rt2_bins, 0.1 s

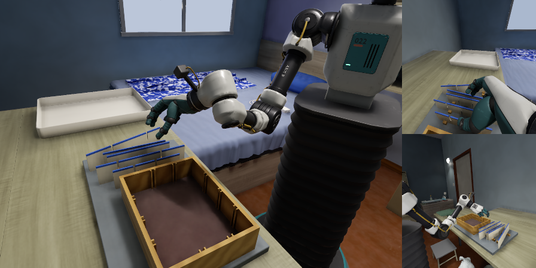R 519 -425 193, 52 -33 -79, -47 -88 5, 58, tips 15 10 124, 24 80 125, 6 85 125, -10 40 66, -22 39 60. Base. Camera 951 7 512, -74 -47 -48, -56 82 5

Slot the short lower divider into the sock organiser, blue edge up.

0 129 127 125 131 136 128 153 128 131 128 128 124 128 129 125 128 128 128 128 128 128 128 128 128 128
